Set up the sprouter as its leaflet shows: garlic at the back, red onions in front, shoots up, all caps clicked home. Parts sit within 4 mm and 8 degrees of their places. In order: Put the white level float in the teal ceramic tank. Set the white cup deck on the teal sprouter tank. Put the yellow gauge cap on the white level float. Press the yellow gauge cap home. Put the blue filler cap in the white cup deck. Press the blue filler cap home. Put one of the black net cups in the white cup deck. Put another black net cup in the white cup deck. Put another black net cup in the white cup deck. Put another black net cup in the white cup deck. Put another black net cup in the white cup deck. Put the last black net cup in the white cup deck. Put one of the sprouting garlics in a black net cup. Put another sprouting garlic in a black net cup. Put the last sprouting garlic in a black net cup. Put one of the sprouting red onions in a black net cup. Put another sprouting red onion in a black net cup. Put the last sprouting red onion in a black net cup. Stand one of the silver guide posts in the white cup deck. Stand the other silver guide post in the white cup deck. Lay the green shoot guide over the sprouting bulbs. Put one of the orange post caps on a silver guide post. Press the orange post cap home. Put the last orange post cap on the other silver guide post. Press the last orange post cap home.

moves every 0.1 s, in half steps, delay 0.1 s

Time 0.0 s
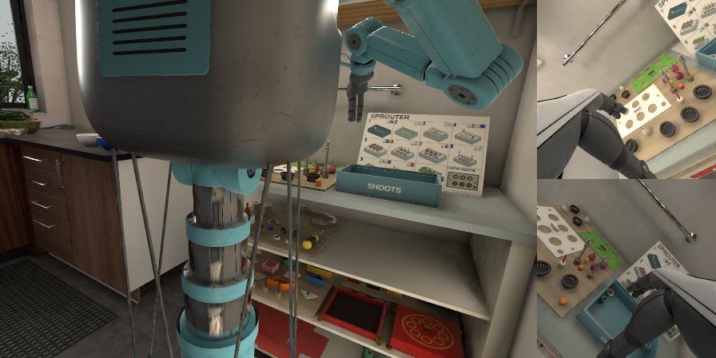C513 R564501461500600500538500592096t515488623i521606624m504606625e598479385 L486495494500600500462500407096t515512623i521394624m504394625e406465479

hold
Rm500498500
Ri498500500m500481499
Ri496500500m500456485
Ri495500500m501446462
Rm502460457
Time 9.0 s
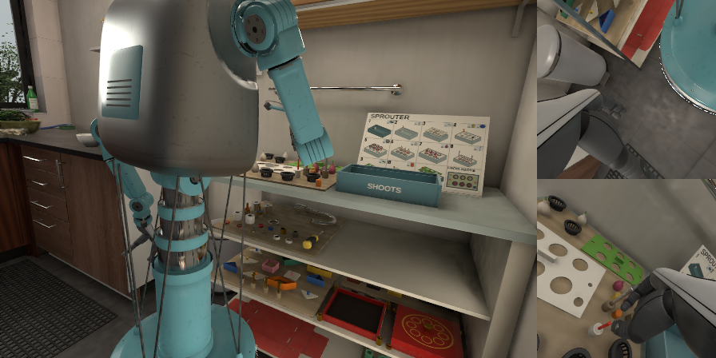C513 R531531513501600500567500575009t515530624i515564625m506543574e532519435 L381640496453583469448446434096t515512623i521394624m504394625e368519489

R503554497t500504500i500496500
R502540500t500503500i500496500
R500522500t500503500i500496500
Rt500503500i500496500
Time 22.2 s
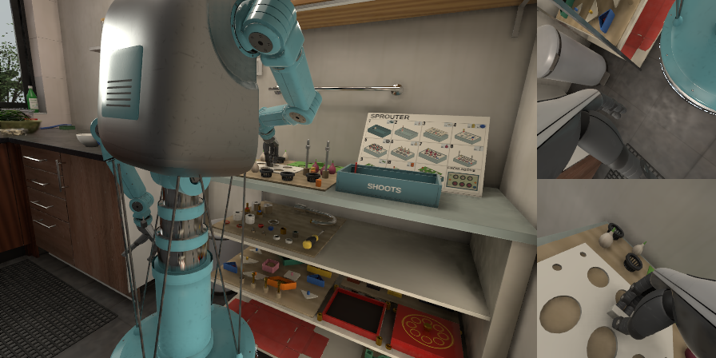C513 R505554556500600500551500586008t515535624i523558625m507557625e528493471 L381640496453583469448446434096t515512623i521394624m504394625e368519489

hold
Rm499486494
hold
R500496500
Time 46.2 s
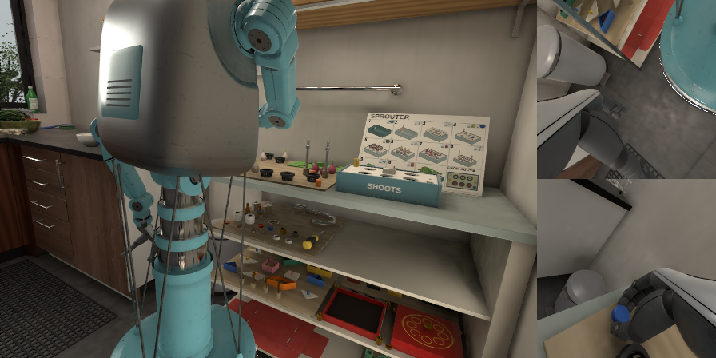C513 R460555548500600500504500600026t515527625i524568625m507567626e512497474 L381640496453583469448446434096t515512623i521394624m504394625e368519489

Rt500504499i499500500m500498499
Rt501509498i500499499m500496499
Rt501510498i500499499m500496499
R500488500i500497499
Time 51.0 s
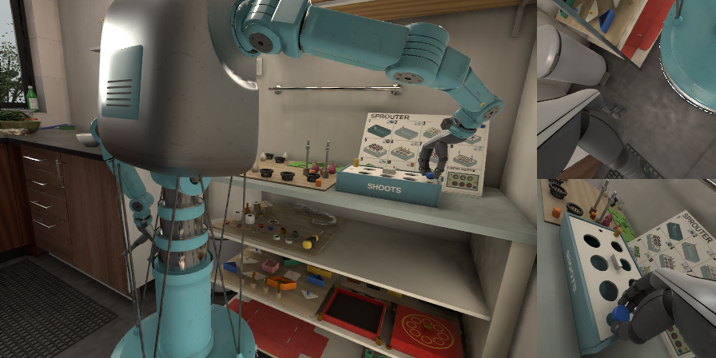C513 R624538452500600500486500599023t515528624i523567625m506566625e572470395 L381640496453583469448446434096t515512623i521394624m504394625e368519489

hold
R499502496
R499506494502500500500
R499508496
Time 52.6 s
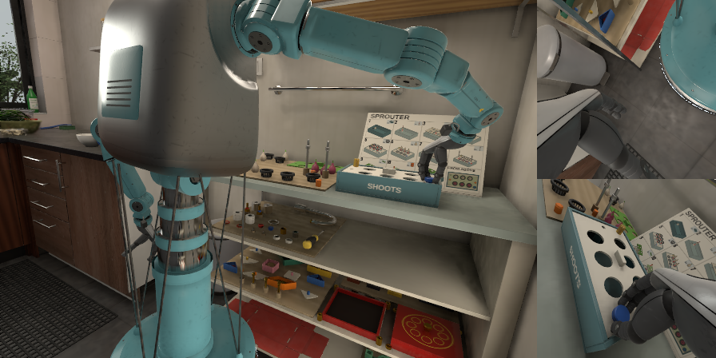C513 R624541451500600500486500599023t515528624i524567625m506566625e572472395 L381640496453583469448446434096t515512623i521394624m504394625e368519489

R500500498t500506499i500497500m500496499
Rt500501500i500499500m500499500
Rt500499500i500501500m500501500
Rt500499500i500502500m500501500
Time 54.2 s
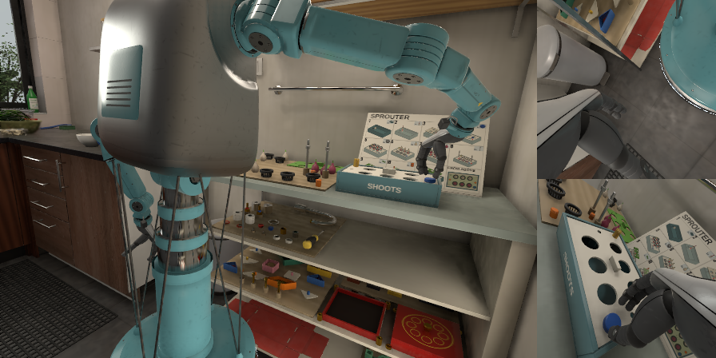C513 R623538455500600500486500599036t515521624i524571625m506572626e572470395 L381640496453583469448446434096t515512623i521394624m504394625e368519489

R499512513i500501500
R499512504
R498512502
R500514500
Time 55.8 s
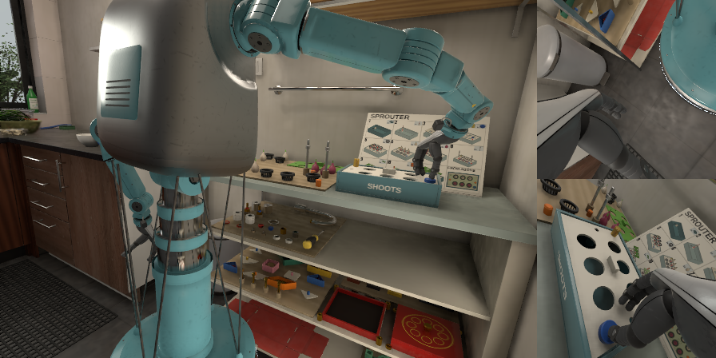C513 R623539458501600499487501599036t516521624i524572625m506572626e573471398 L380641496453583469448446434096t515512623i521394624m504394625e368519489

R492482502t499501501i500503500m500503500
R473464516504502501500t499493501i500509500m500509500
R445456529502504500500t500487500i500512500m500512499
R419470541502504500500t501488499
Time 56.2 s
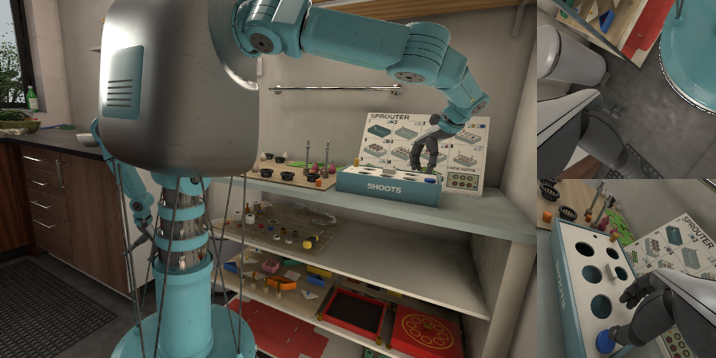C513 R619534460500600500487500599045t514518625i524578625m506578626e572469395 L381640496453583469448446434096t515512623i521394624m504394625e368519489

R407488550502506502500i500505500
R401496553500506502500
R399496553500506502500t500499500e497486488
R399496553500506500500
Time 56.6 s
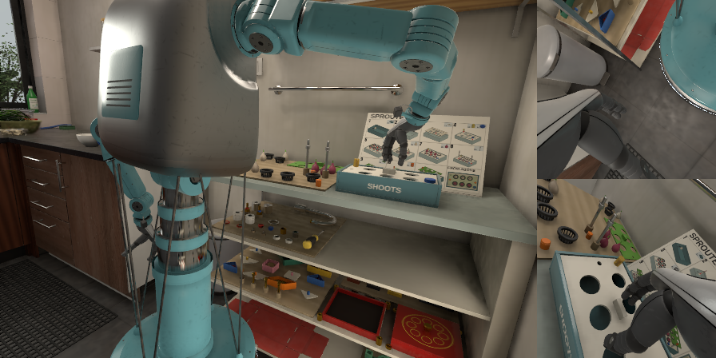C513 R600531470500600499491501600061t515509624i524585625m506585625e571466387 L381640496453583469448446434096t515512623i521394624m504394625e368519489

R399496553502506500500
R400498555502506502500
R400498555500506502500
R399496553500508502500
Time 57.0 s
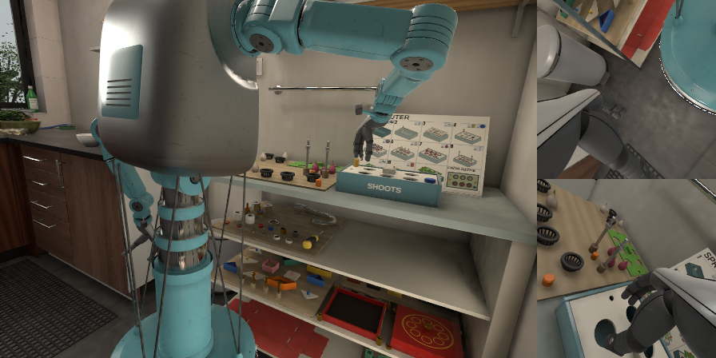C513 R579531481501600500496500600061t515509624i524585625m506585625e571465388 L381640496453583469448446434096t515512623i521394624m504394625e368519489

R399496553500508502500
R401496553500506502500e510522553
R403500552500506500500e508526564
R412510548500506500500e504532565
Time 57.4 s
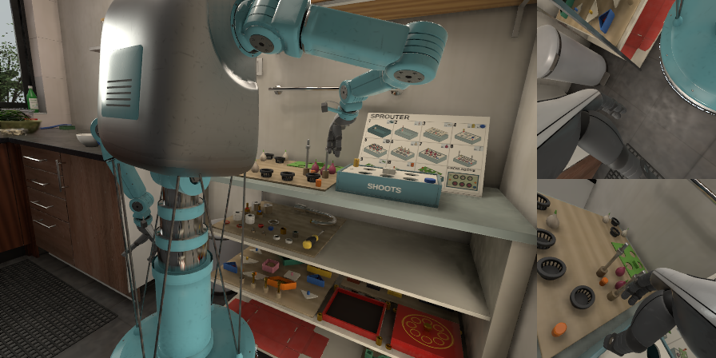C513 R558530492500600500501500600061t515509624i524585625m506585625e573469397 L381640496453583469448446434096t515512623i521394624m504394625e368519489

R425522539500506500500
R454534525
R480536511
R496524501
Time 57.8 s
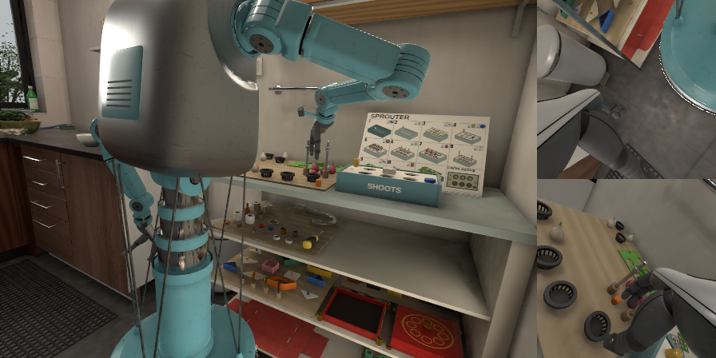C513 R545535500500600500504500600061t515509624i524585625m506585625e573476409 L381640496453583469448446434096t515512623i521394624m504394625e368519489

hold
R500502500
hold
hold
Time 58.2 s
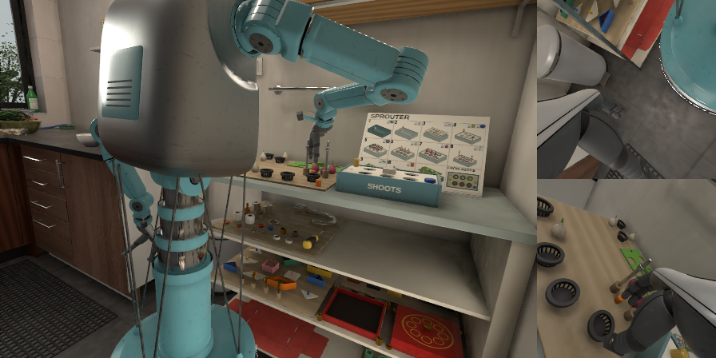C513 R545537500500600500504500600061t515509624i524585625m506585625e572478409 L381640496453583469448446434096t515512623i521394624m504394625e368519489

R500518500
R500538500
R500554500
R502558500t500503500i500497500m500497500
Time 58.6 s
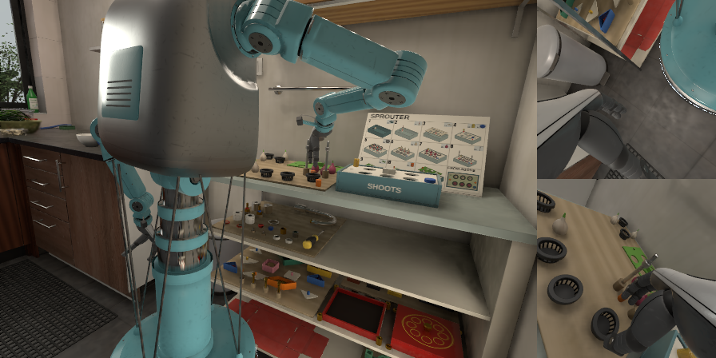C513 R545542500500600500504500600061t515509624i524585625m506585625e572480409 L381640496453583469448446434096t515512623i521394624m504394625e368519489

R500550498t500506500i500495500m500495500
R500538498i500495500
R500520500t500505500i500495500m500495500
Rt500504500i500495500m500496500
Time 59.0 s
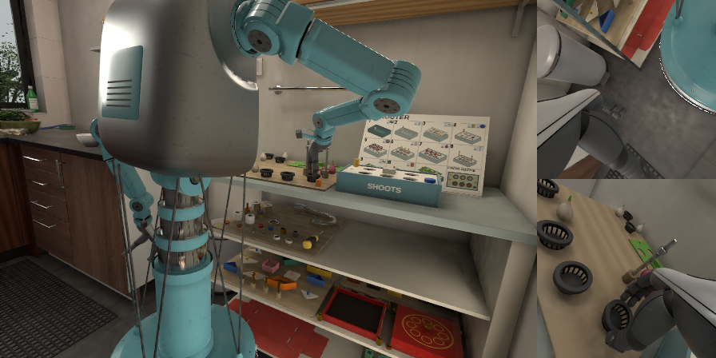C513 R545552499500600500504500600051t515514624i524580625m506580625e570484410 L381640496453583469448446434096t515512623i521394624m504394625e368519489

R500502500t500499500i500499500m500496500
Rt500502500i500499500m501500500
Rt500507500i499498500m500499500
Rt501511499i499496499m500497499
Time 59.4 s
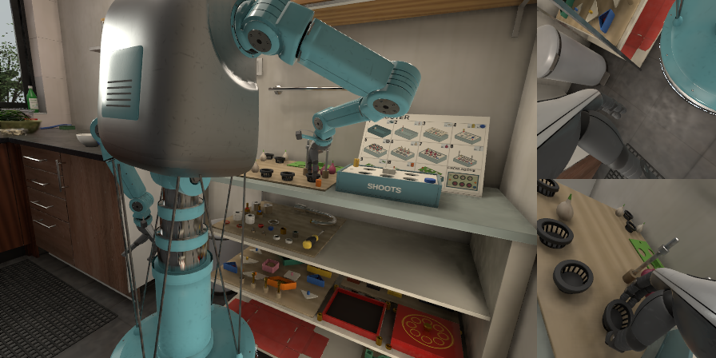C513 R545552500500600500504500600050t515513624i524578626m507578625e569485410 L381640496453583469448446434096t515512623i521394624m504394625e368519489

Rt501511499i499495499
R500490500t501511498i500493499m500494499
R502470500
R508446498502498500500
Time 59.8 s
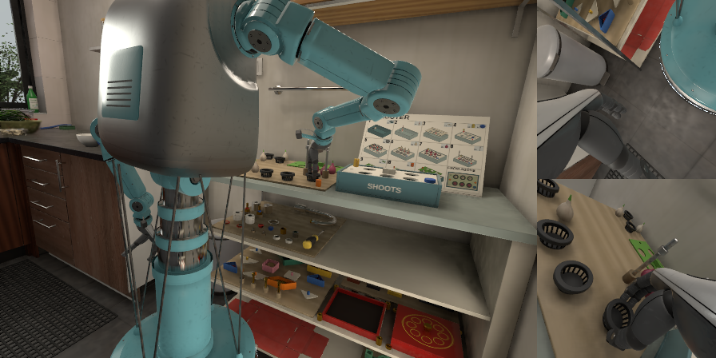C513 R545551499500600500504500600047t515516624i524578625m506578625e570485410 L381640496453583469448446434096t515512623i521394624m504394625e368519489

R518430496500496502500t501511499e516454488
R539432493500490500500
R565442490500484500500
R586460483500480500500
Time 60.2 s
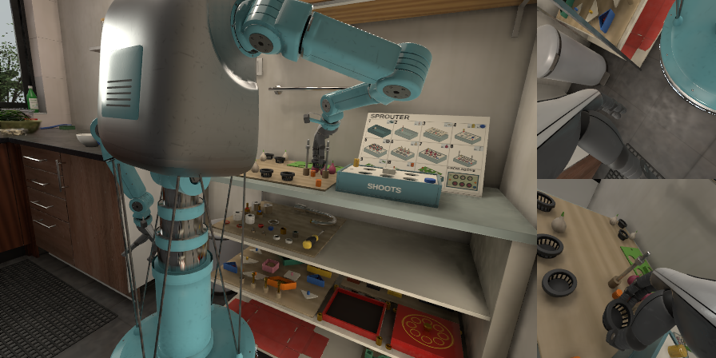C513 R550537498501600500499500600047t515515624i524577625m506577625e572476407 L381640496453583469448446434096t515512623i521394624m504394625e368519489

R598474482500478500500
R604484481500476500500
R606488480500476500500
R604488481500476500500
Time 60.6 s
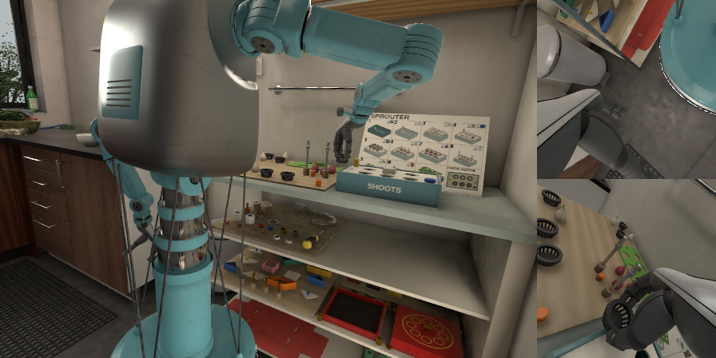C513 R571532494500600500483500598047t515515624i524577625m506577625e574469401 L381640496453583469448446434096t515512623i521394624m504394625e368519489

R604488481500476500500
R604488481500474500500
R604488481500474498500
R597496483500476498500
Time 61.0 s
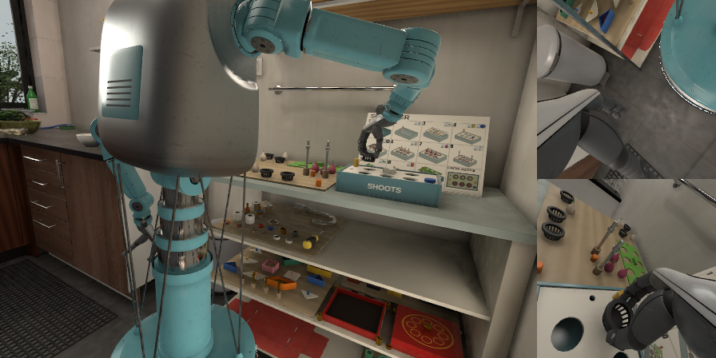C513 R593529490500600501465499594047t515515624i524577625m506577625e574469404 L381640496453583469448446434096t515512623i521394624m504394625e368519489

R584510483500480498500
R559524489500486498500
R531534493
R512530497498498498500
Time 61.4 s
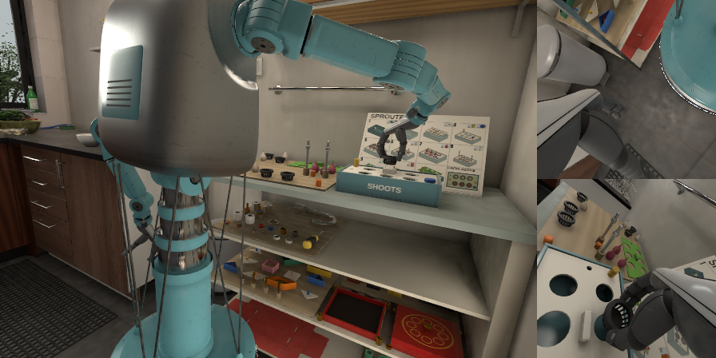C513 R608532487500600501454499589047t515515624i524577625m506577625e574472417 L381640496453583469448446434096t515512623i521394624m504394625e368519489

hold
hold
R500500500
hold
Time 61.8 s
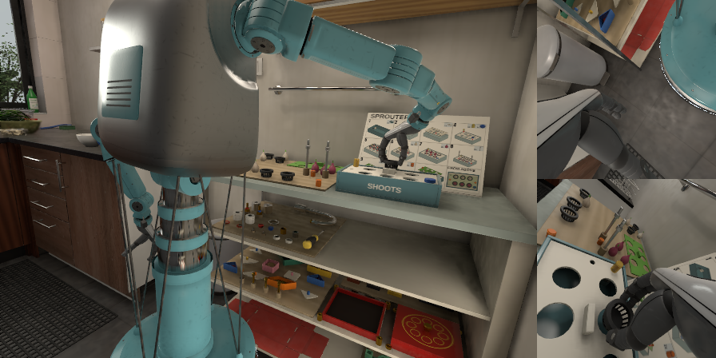C513 R609535487500600500453500588047t515515624i524577625m506577625e573473420 L381640496453583469448446434096t515512623i521394624m504394625e368519489

R500502500
R498510500500500498500
R498518500
R498522500502500498500
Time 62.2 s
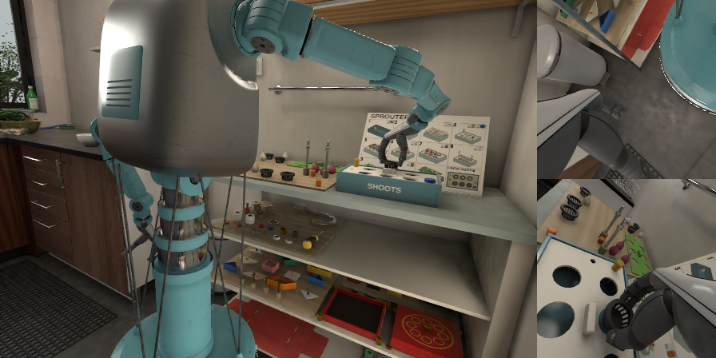C513 R609536487501600500453500588047t515515624i524577625m506577625e573473420 L381640496453583469448446434096t515512623i521394624m504394625e368519489

R500522500
R500520500
R500518500t502509499i499496499m500496499
R500514500t501503500i500499500m500499500
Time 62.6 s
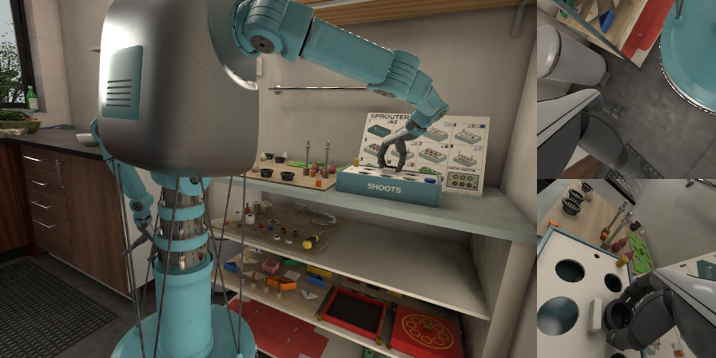C513 R609541487502600501453500588047t515515624i524577625m506577625e573476420 L381640496453583469448446434096t515512623i521394624m504394625e368519489

Rt500499500i500501500m500501500
Rt499499500i500501500m500501500
Rt499498500i500502500m500502500
Rt499498500i500503500m500503500
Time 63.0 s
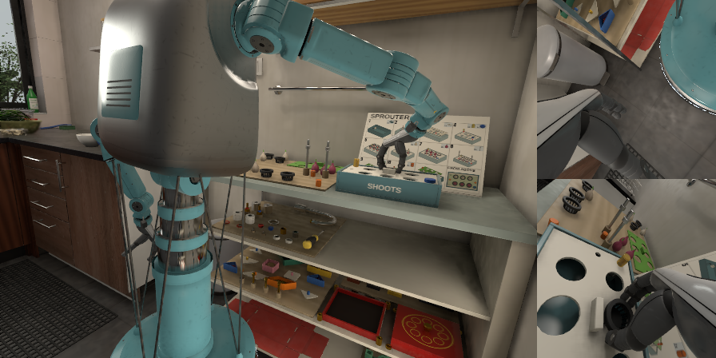C513 R609542487502600501453500588050t516514624i524579625m506579625e572476421 L381640496453583469448446434096t515512623i521394624m504394625e368519489

Rt499497500i500503500
Rt499497500i500503500
Rt500497500
R500492500t500497500i500502500e503488497
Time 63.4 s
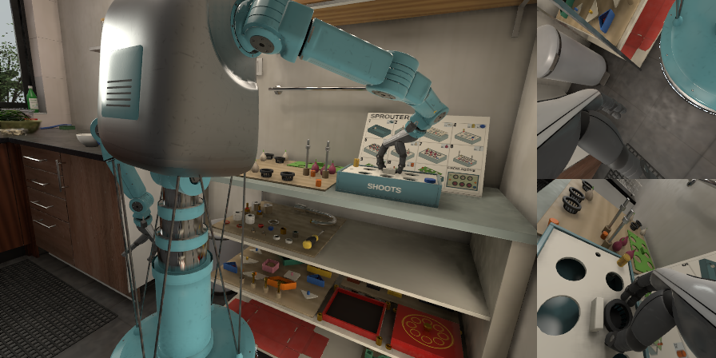C513 R609542487502600501453500588055t515512624i524582625m507581625e572476421 L381641496453583469448446434096t515512623i521394624m504394625e368519489

R500470500
R492444502500498500500t500499500
R476428503t500501500i500499500
R452434507500498500500t500499500i500502500m500503500
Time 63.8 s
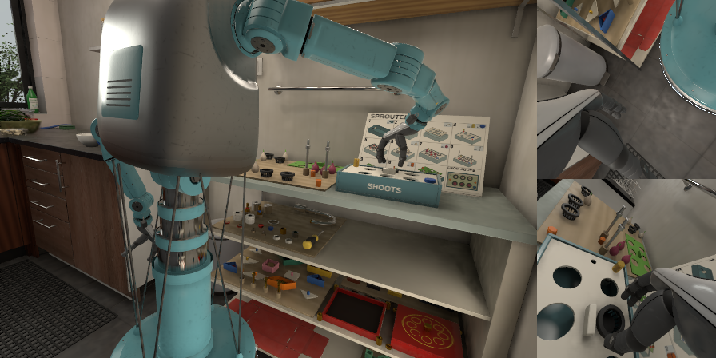C513 R608534488502600501453500588058t515509624i524583625m507581625e573473419 L381640496453583469448446434096t515512623i521394624m504394625e368519489

R421460512500496500500
R399488514500494502500t500499500
R389506517498494502500e499496467
R387516517498494502500m500501500e500498480
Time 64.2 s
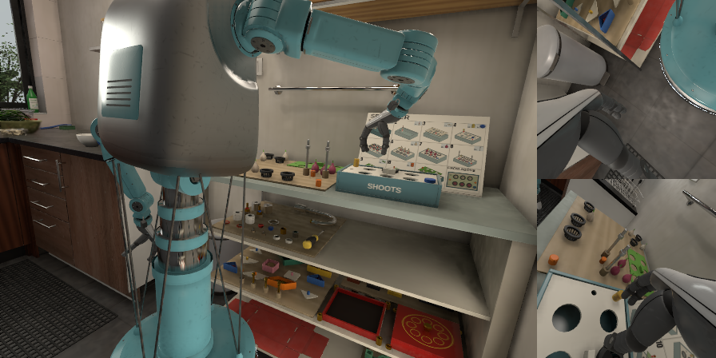C513 R591527490502600500450501587061t515509624i524585625m507584625e574469408 L381641496453583469448446434096t515512623i521394624m504394625e368519489

R387516517500492502500e499502488
R389516517500492502500e499504496
R389516517500492502500
R387516517500494502500
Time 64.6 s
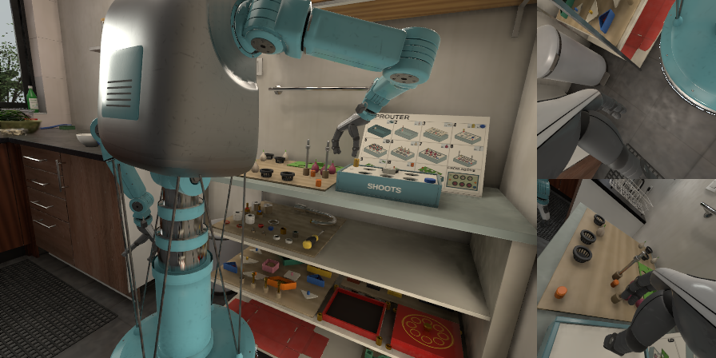C513 R567530494502600500446501584061t515509624i524585625m507585625e574469405 L381640496453583469448446434096t515512623i521394624m504394625e368519489

R387518517500494502500
R389516519500494502500
R389516517500492502500
R391514516500492502500
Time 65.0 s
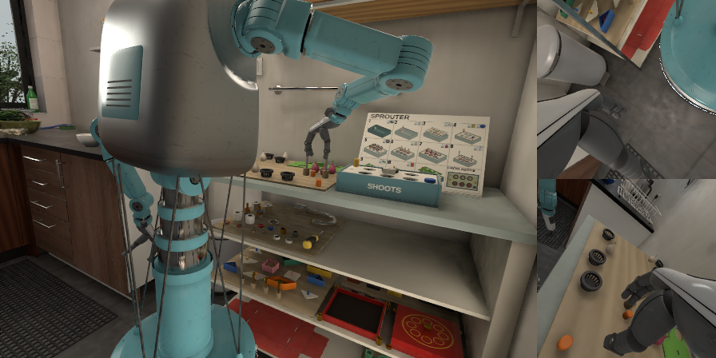C513 R544534497501600500442501582061t515509624i524585625m507585625e574472410 L381640496453583469448446434096t515512623i521394624m504394625e368519489

R399514514500494502500
R417512512500496502500e493516543
R439510510
R464506506500498500500
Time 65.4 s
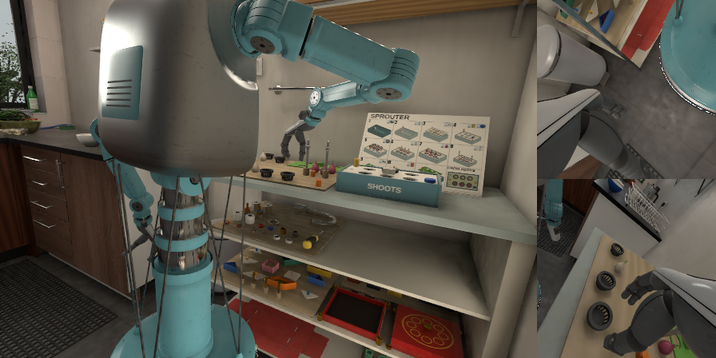C513 R524537500500600500439500579061t515509624i524585625m507585625e573476418 L381641496453583469448446434096t515512623i521394624m504394625e368519489

R484502502
hold
hold
hold
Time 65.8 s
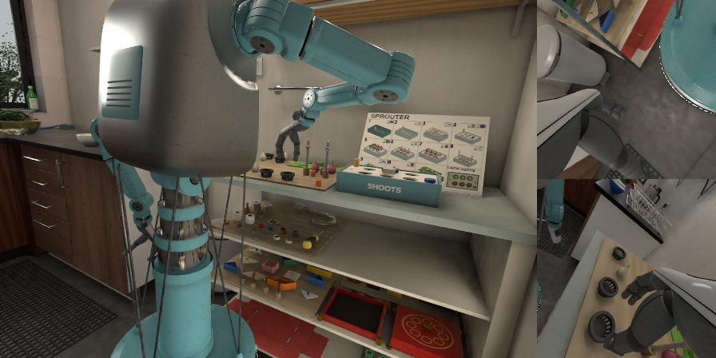C513 R521537501500600500439500579061t515509624i524585625m507585625e572477421 L381640496453583469448446434096t515512623i521394624m504394625e368519489

R502520500
R502540500
R502554500
R502556502t500503500i499497500m500497500
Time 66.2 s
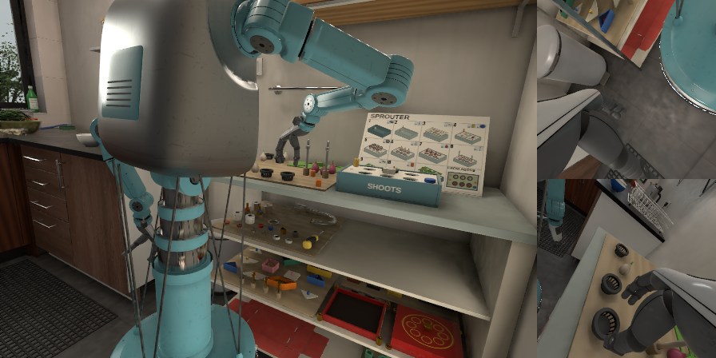C513 R521542501500600500439500579061t515509624i524585625m507585625e571479421 L381640496453583469448446434096t515512623i521394624m504394625e368519489

R500550500t500505500i499494500m500495500
R500538500t500505500m500495500
R500522500t500504500i500495500m500495500
Rt500504500i500495500m500495500
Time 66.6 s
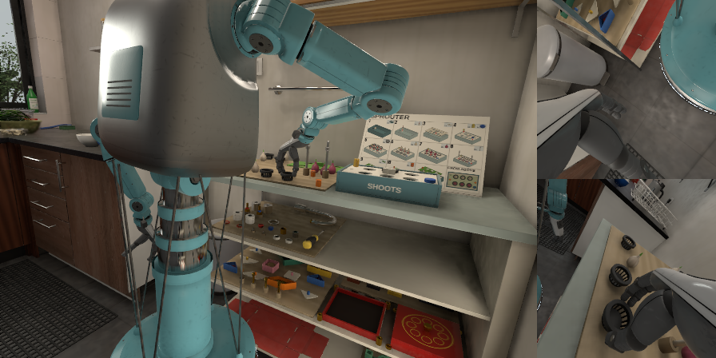C513 R521552501500600500439500579052t515513624i523579625m507580625e569484422 L381640496453583469448446434096t515512623i521394624m504394625e368519489

Rt500499500m500495500
Rt500501500i500500501m499500500
Rt501507499i500499500m500499499
Rt501512499i500497500m500498500
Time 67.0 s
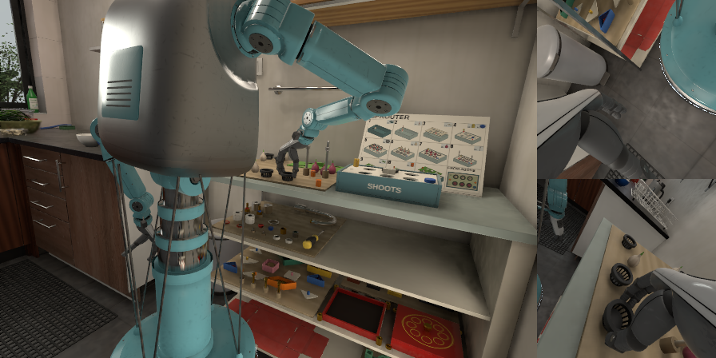C513 R521552501500600500439500579050t515513624i524578626m506577625e569484422 L381640496453583469448446434096t515512623i521394624m504394625e368519489

Ri500496499m500496499
R500488500t500511499i500493499m500494499
R502466500i499493499
R510444498500498500500
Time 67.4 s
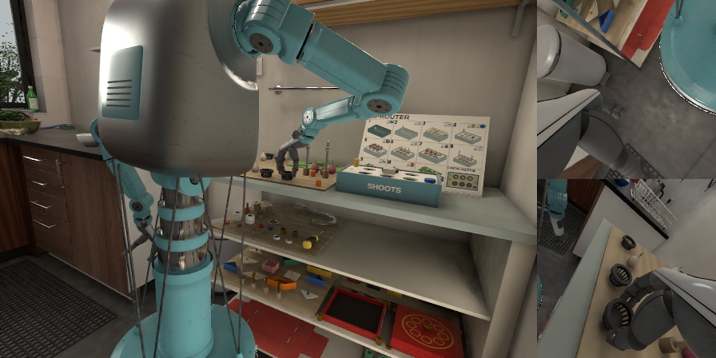C513 R521550501500600500439500579047t515515624i524578625m506577625e569484422 L381640496453583469448446434096t515512623i521394624m504394625e368519489

R523428491500496500500
R545430482500494500500
R574446471500492500500
R593466465500488502500
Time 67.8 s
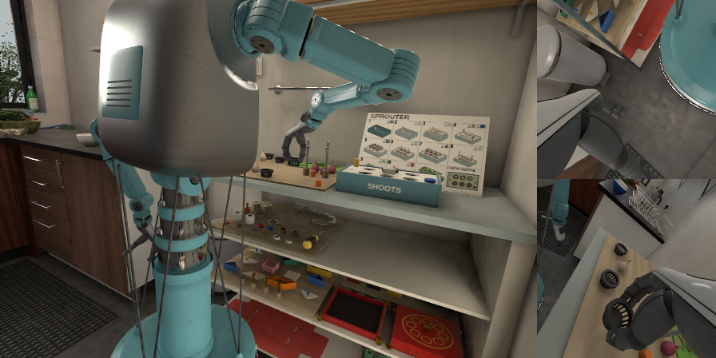C513 R528537498500600500436500577047t515515624i524577625m506577625e572477417 L381640496453583469448446434096t515512623i521394624m504394625e368519489

R602480461500486500500
R605488458500486500500e502474454
R605490458498486500500
R605490458500486500500
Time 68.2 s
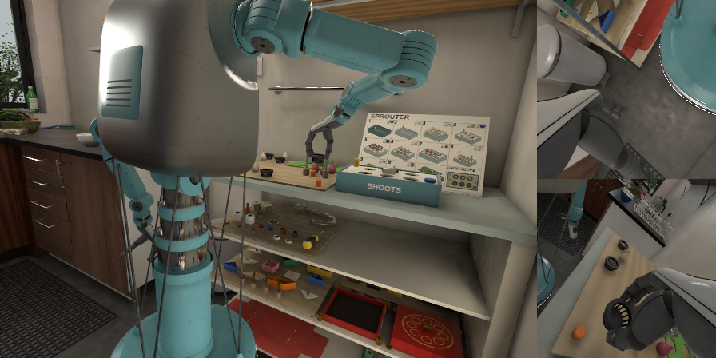C513 R549532489500600501429499570047t515515624i524577625m506577625e574471406 L381640496453583469448446434096t515512623i521394624m504394625e368519489

R605492458500486500500
R605492458500486498500
R604490460500486498500
R606490460498486498500
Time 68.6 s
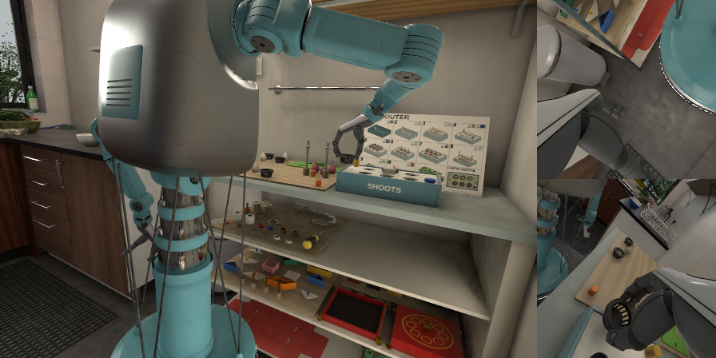C513 R572530481500600501422499563047t515515624i524577625m506577625e574469401 L381640496453583469448446434096t515512623i521394624m504394625e368519489

R605490458498486498500e505492523
R600498461500488498500
R591510465500490498500
R564524475498492498500
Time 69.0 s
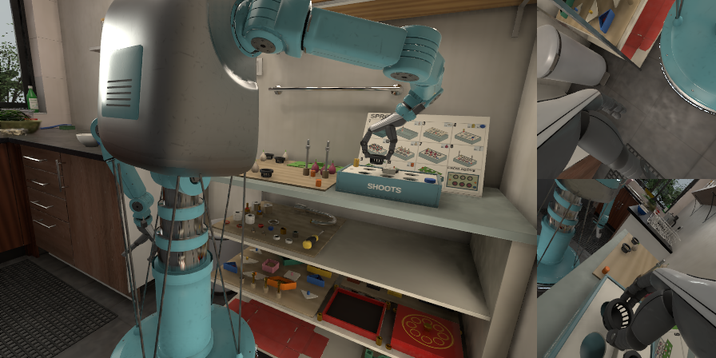C513 R593529472499600501417499556047t515515624i524577625m506577625e574468405 L381640496453583469448446434096t515512623i521394624m504394625e368519489

R534534488498494498500
R512532497
hold
hold
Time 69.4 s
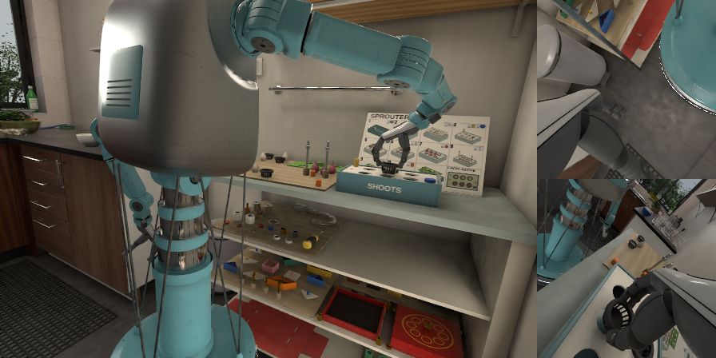C513 R599535470499600501415499553047t515515624i524577625m506577625e574471412 L381640496453583469448446434096t515512623i521394624m504394625e368519489

R500500500
hold
R500502500
R500510500502500498500
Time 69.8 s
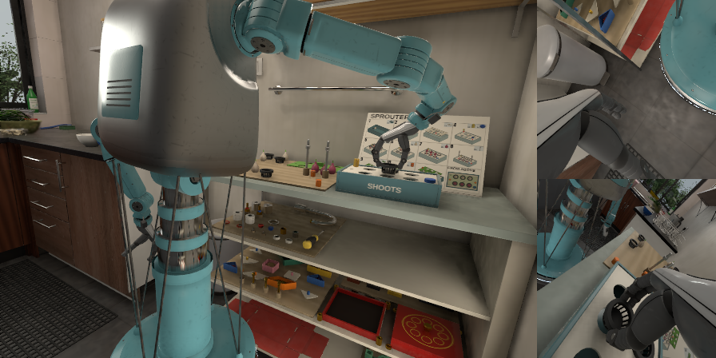C513 R600535470500600500415500553047t515515624i524577625m506577625e574471412 L381640496453583469448446434096t515512623i521394624m504394625e368519489

R498518500
R498522498
R500522500
R500522500
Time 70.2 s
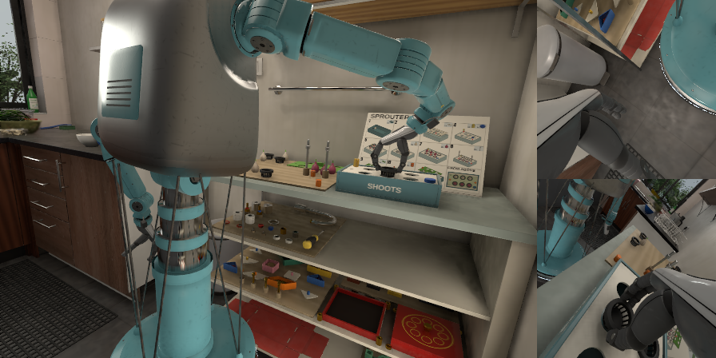C513 R599539469501600501415500553047t515515624i524577625m506577625e574472412 L381640496453583469448446434096t515512623i521394624m504394625e368519489

R500518500t500508499i500495499m500496499
R500512500t500503500i500498500m500499500
R500506500t500499500i500501500m500501500
Rt500499500i500502500m500502500
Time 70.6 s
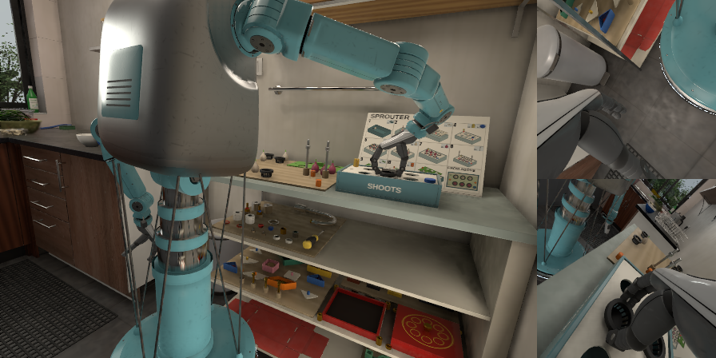C513 R599542470501600501415500553048t515514624i524577625m506577625e573474413 L381640496453583469448446434096t515512623i521394624m504394625e368519489

Rt500499500i500503500m500502500
Rt500498500i500503500m500503500
Rt500497500i500504500m500503500
Rt500496500i499504500m500503500
